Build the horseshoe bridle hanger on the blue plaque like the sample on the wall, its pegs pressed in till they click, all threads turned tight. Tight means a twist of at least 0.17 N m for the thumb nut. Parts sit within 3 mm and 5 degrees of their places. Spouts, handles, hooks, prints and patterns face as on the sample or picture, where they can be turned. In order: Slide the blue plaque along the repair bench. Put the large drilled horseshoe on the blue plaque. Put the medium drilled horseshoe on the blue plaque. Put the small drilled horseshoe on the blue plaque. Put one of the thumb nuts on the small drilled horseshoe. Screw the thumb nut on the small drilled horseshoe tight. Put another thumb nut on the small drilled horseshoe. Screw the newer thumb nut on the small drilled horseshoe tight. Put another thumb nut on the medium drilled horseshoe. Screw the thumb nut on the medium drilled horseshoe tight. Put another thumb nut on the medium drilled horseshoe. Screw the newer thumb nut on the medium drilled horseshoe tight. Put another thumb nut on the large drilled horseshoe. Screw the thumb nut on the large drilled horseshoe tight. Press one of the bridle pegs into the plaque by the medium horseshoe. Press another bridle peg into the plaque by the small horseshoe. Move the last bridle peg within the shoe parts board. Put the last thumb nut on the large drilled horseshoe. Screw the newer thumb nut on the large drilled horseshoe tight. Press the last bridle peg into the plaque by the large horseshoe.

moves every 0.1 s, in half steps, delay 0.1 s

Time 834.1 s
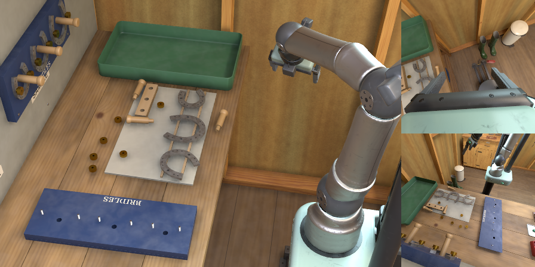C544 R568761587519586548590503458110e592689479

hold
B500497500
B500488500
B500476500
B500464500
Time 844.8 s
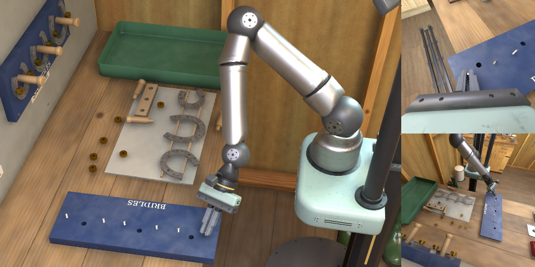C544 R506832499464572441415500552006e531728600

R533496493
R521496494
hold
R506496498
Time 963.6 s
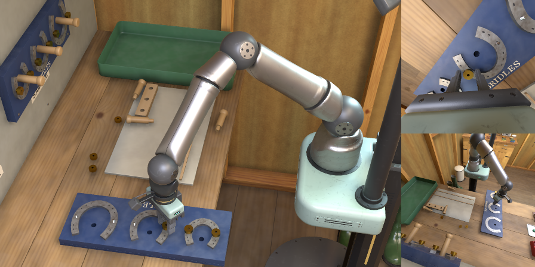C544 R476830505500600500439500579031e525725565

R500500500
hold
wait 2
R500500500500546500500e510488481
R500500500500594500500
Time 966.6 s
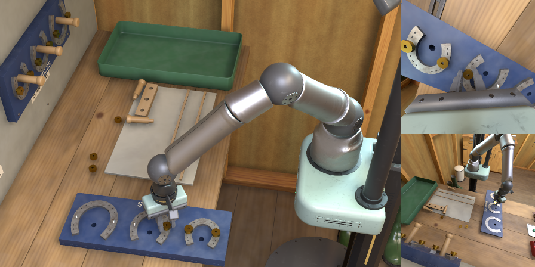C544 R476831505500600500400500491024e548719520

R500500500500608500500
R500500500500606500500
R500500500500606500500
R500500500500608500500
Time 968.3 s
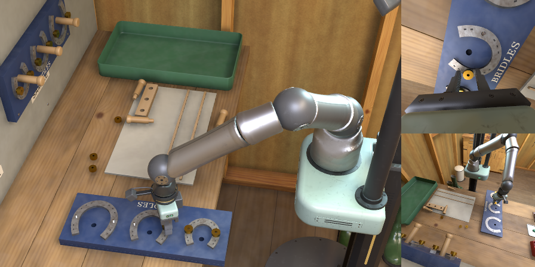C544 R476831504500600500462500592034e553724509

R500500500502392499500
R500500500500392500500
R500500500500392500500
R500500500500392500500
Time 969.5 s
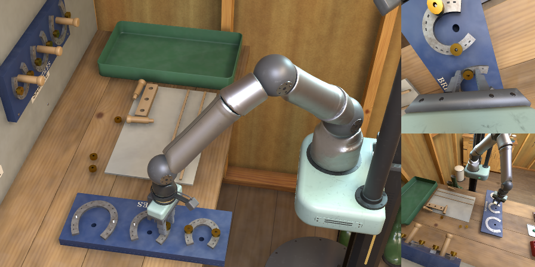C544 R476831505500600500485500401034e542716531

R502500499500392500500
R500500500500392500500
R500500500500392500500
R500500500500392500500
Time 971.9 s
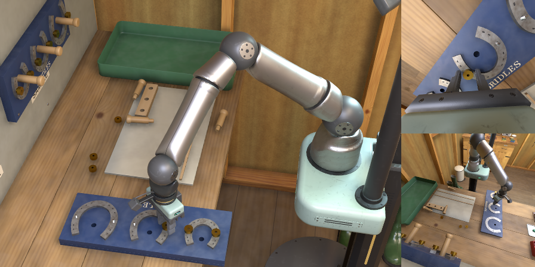C544 R476831505500600500439500579023e525726565

hold
R500500500500526500500
R500500500500570500500
R500500500500600500500
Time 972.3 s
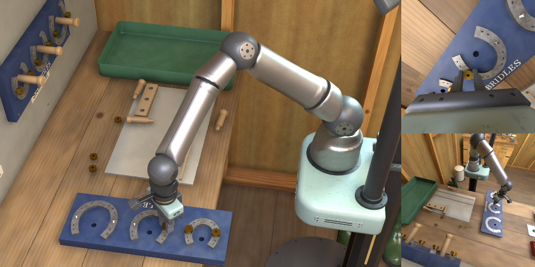C544 R476831505500600500452500588022e526724563

R500500500500608500500
R500500500500608500500
R500500500500608500500e521482463
R500500500500608500500
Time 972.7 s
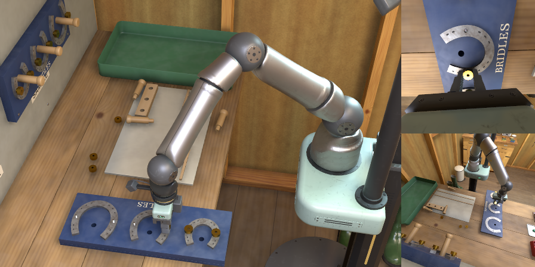C544 R476831505500600500533500595022e530720555

R500500500500608500500
R500500500500608500500
R500500500500606500500
R500500500500608500500
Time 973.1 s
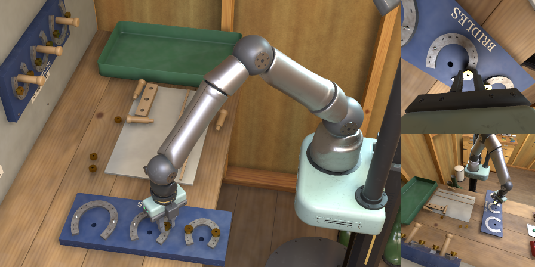C544 R476831504500600500595500530022e534718548

R500500500500608500500
R500500500502608499500
R500500500502608499500
R500500500500608500500
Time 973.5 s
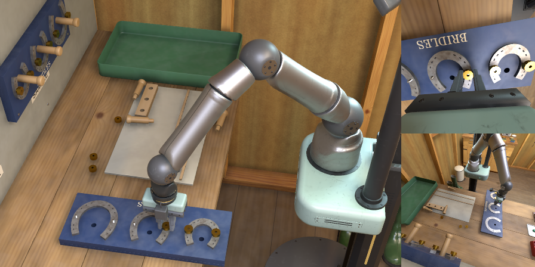C544 R476831504500600500591500458022e537717541

R500500500500608500500
R500500500500606500500
R500500500500606500500
R500500500500608500500
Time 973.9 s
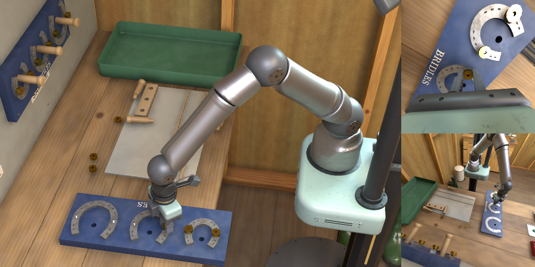C544 R476831504500600500530500405022e541716534

R500500500500608500500
R500500500500608500500
R500500500500608500500
R500500500500608500500e519508460
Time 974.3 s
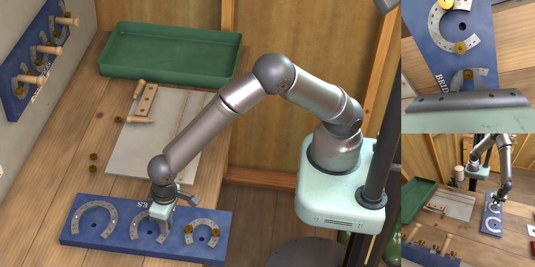C544 R476831504500600500449500414022e544717527

R500500500500608500500
R500500500502608499500
R500500500502608499500
R500500500500608500500
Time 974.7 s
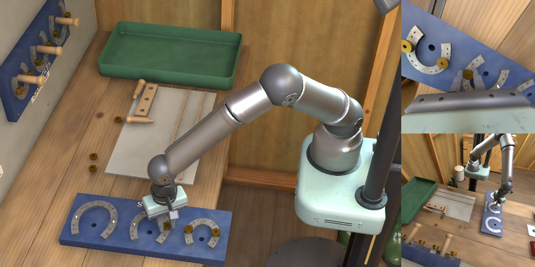C544 R476831504500600500402500481022e548719519

R500500500500608500500
R500500500500608500500
R500500500500608500500
R500500500500608500500
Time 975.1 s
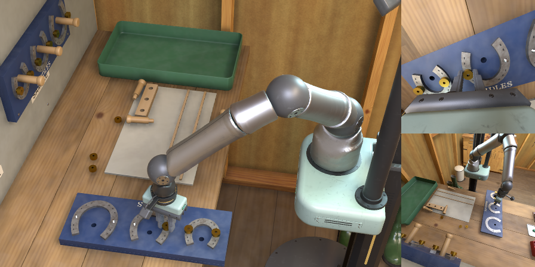C544 R476831504500600500420500560022e551722512

R500500500500608500500
R500498500500582500500
R500498500500538500500
hold
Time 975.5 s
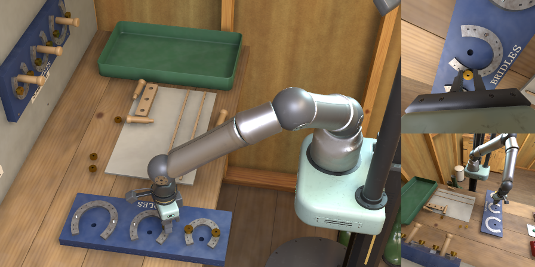C544 R476831504500600500475500597022e554725507

hold
R500498500500500500500
hold
R500498500500500500511
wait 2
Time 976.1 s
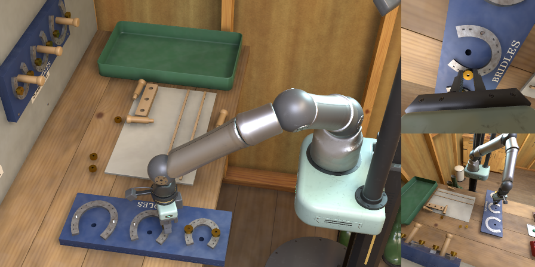C544 R476831504500600500477500597033e554725507

hold
R500502500500474500500
R500502500500430500500
R501500502500402500500
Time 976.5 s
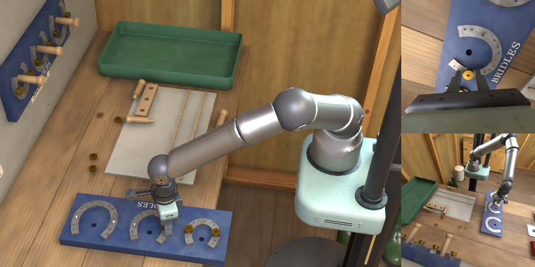C544 R476831504500600500462500592033e553724509

R500500500500394500500
R500500500500392500500e488486526
R500500500500392500500
R500500500500392500500
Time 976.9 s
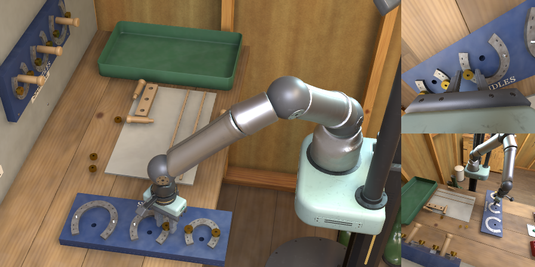C544 R476831505500600500406500535033e550720516

R498500501500392500500
R500500500500392500500
R502498499500392500500
R500500500500392500500
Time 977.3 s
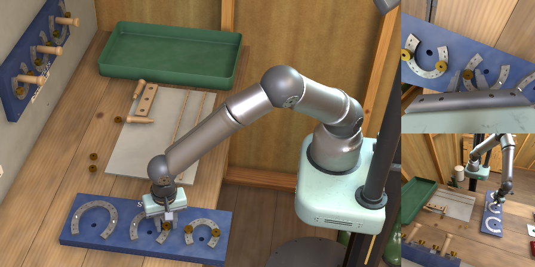C544 R476831505500600500411500453033e546718523

R500500500500392500500
R500500500500392500500
R500500500500392500500
R500500500500392500500
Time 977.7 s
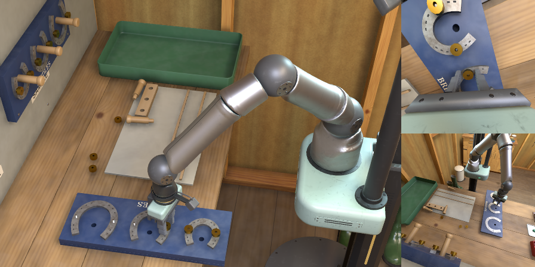C544 R476831504499600500475500403033e542716531

R500500500500392500500
R500500500500392500500
R500500500500394500500
R500500500502392499500
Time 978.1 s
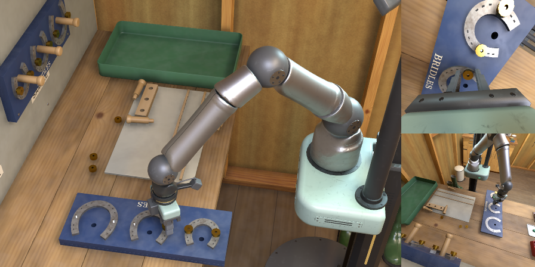C544 R476831504499600500556500417033e539716539

R500500500502392499500
R500500500499394498500
R501500502499394498500
R500500500500392500500e486506526
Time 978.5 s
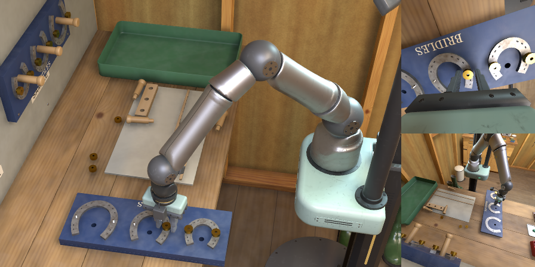C544 R476831505500600500599500485033e535717546

R500500500500392500500
R500500500500392500500
R500500500498392501500
R502502499500392500500
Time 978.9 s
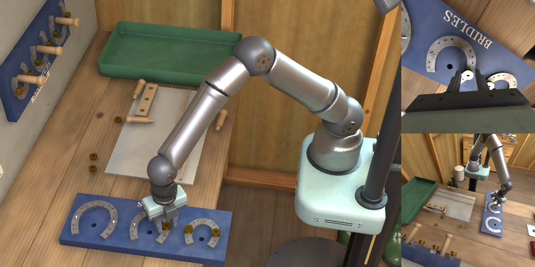C544 R476831505500600500577500564033e532719553

R500502500500394500500
R498500499500392500500
R500500500500392500500
R500500500500392500500
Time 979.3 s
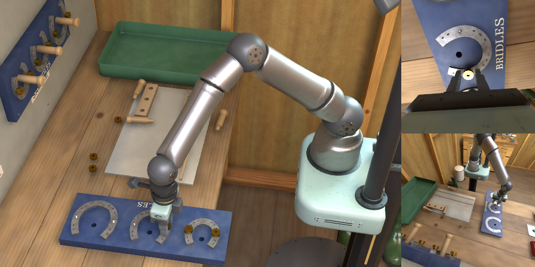C544 R476831504500600500504500600033e528722560

R500500500499392498500
R500500500499418498500
R500500500500462500500
hold
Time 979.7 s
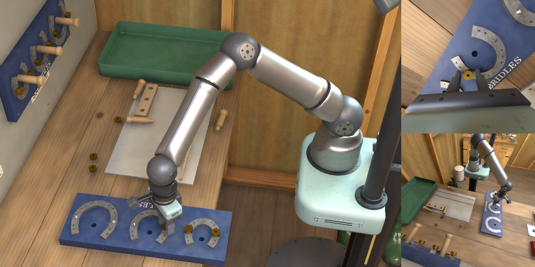C544 R476831505500600500440500580033e525726565

hold
R500500500500500500467
hold
hold
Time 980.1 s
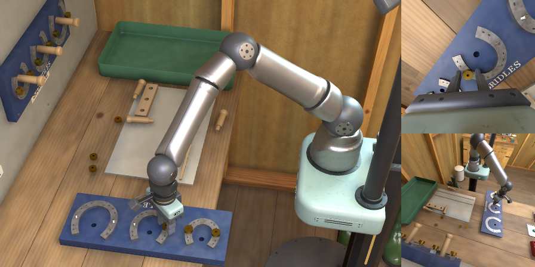C544 R476831505500600500439500579024e525726565

hold
R500500500500526500500
R500500500500570500500
R500500500500600500500
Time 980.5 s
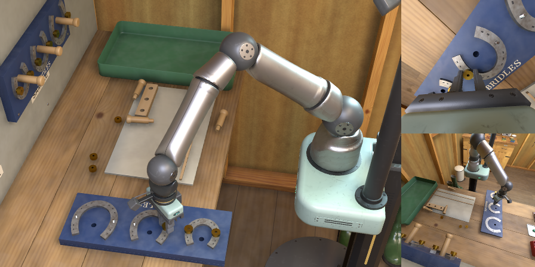C544 R476831505500600500452500588024e526724563

R500500500500608500500
R500500500500608500500
R500500500500608500500
R500500500500608500500
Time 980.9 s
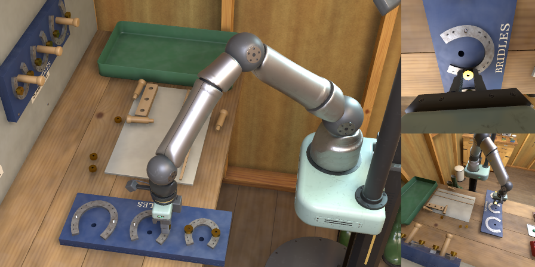C544 R476831505500600500532500595024e529721556

R500500500500608500500
R500500500500608500500
R500500500502608499500
R500500500502608499500e520490458
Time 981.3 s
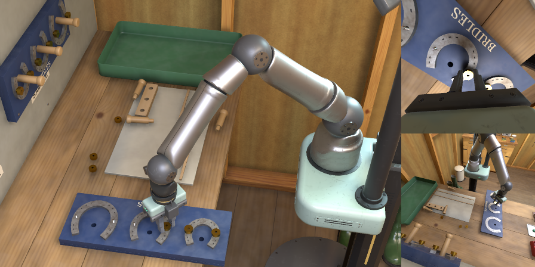C544 R476831505500600499592500539024e533718549

R500500500502608499500
R500500500502608499500
R500500500500608500500
R500500500500608500500
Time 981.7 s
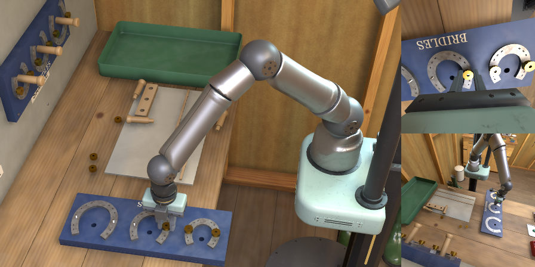C544 R476831505500600500586500449024e537716541

R500500500500608500500
R500500500500606500500
R500500500500608500500
R500500500502608499500
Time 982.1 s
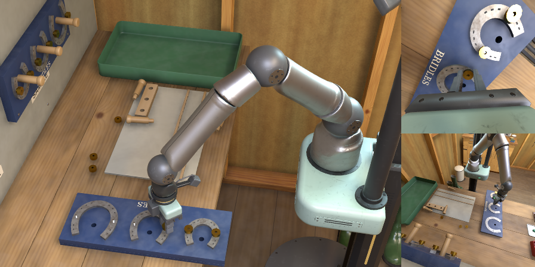C544 R476831505500600500519500402024e541716534

R500500500502608499500
R500500500500608500500
R500500500500608500500
R500500500500608500500
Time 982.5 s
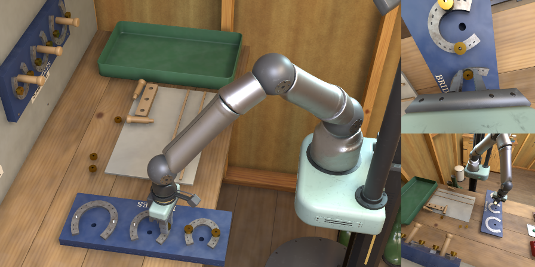C544 R476831504500600500449500414024e544717527

R500500500502608499500
R500500500502608499500
R500500500500608500500
R500500500500608500500
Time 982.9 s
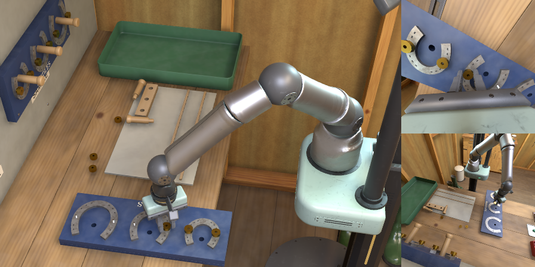C544 R476831504500600500400500491024e548719520

R501500502500608500500e519516460
R501500502502608499500
R500500500502608499500
R499500498500590500500
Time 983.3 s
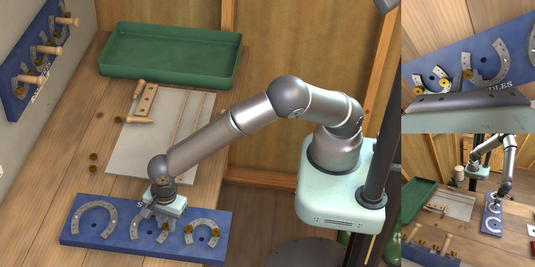C544 R476831504500600500427500568023e552723511

R500500500500556500500
R500500500501528502500
hold
R500500500500504500500
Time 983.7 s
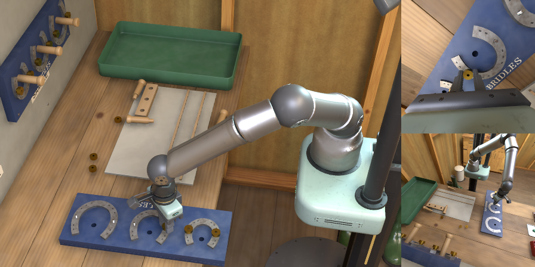C544 R476831504499600500447500585023e553724509

hold
hold
R500500500500530500500
R500500500500554500500
R500500500500546500500
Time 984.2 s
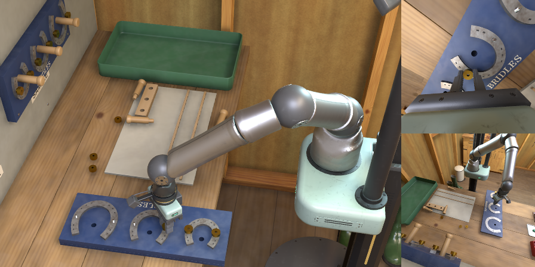C544 R476831504500600500464500593023e553725507

R500500500500528500500
R500500500500514500500
hold
hold
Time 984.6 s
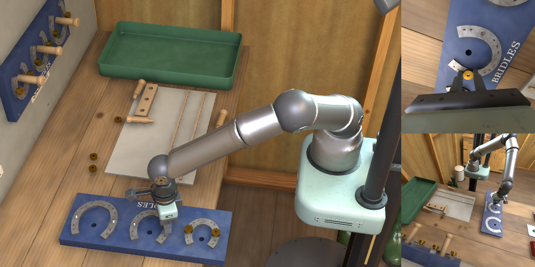C544 R476831504500600500476500597024e554726506

R500500500500502500514
hold
hold
hold
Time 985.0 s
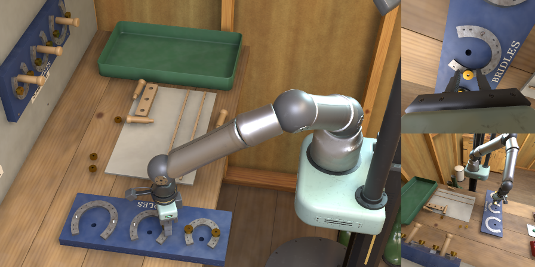C544 R476831504500600500477500597038e554726506

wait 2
R501490502
R497480505
R482472517495496505500
R463470534492492510503
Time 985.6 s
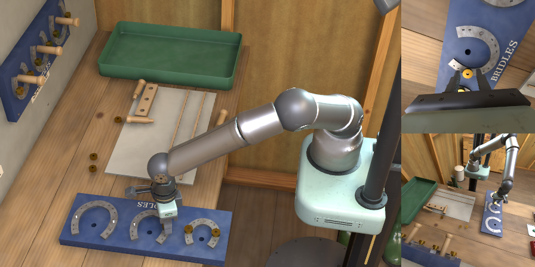C544 R475827506498600498475501597038e554723509

R448480555489488515500
R436492564484486519500
R431498570485484521500
R432498572485484522500
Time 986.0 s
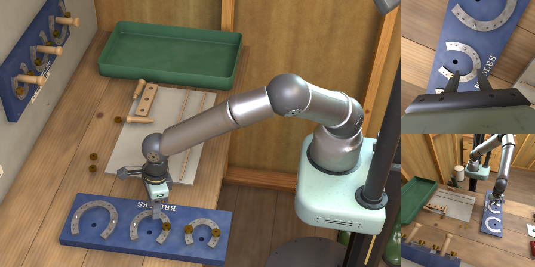C544 R463824518487599489466506594041e546720521

R433500569485484522500
R429498570486486524500
R429496570486486524500
R431496570488484524500e459512573
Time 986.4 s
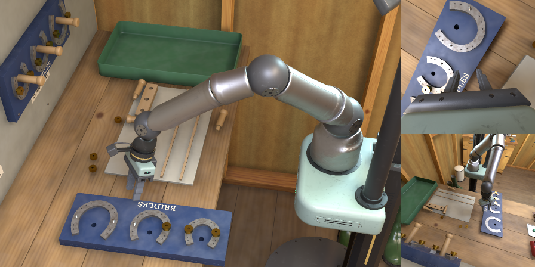C544 R447824533472593476454509588041e536719537

R432498572488484524500e459518571
R433496569488486526500
R432496572488488526500
R431496570490488525500
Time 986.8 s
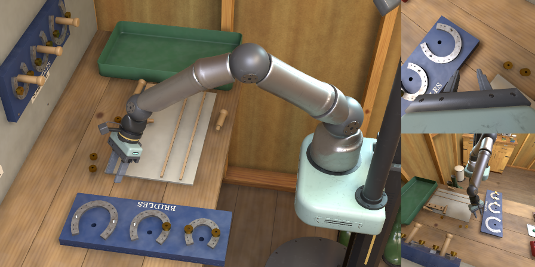C544 R430823551458582462442507581041e527724554

R433500569490486525500
R440506563490488525500
R453522549493492520500
R469534533495494514500
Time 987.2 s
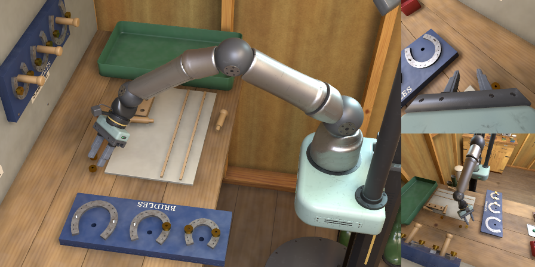C544 R418824564448572454435502576041e519734569

R484534517
R495526505
R499516498
R501510498
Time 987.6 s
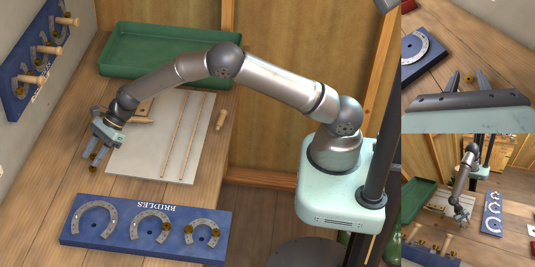C544 R415831567446569452433500574041e517739572

hold
R500502500
hold
hold
